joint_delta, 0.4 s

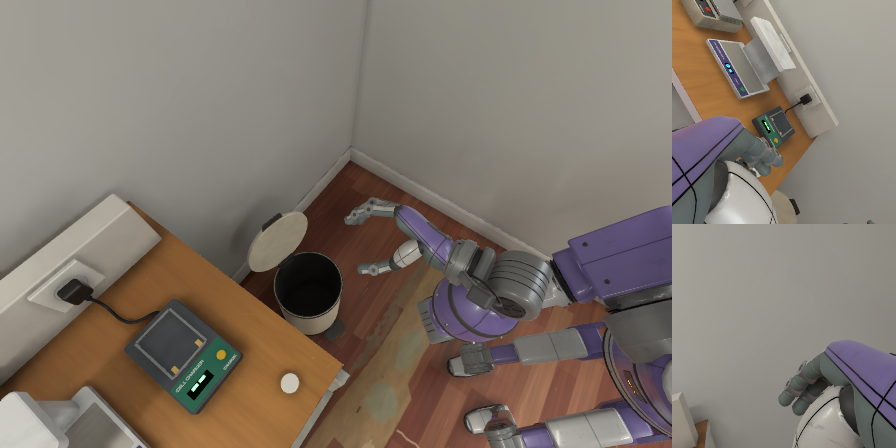R joints 85 -1 -6 138 -49 -110 53, 536 -282 997, 82 -12 -56, 7 -95 30, 64, tips 15 8 125, 21 87 126, 4 87 125, -12 87 122. L joints 103 42 -12 112 97 -82 98, 505 98 1087, -17 -97 -16, -92 10 37, 96, tips 15 12 123, 21 -106 124, 4 -106 125, -13 -107 122. Torso joints 206. Camera 630 -79 1457, -12 -46 -88, -98 17 4

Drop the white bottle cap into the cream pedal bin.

R494499495441645475479501t500500500i500500500m500499500r500500500
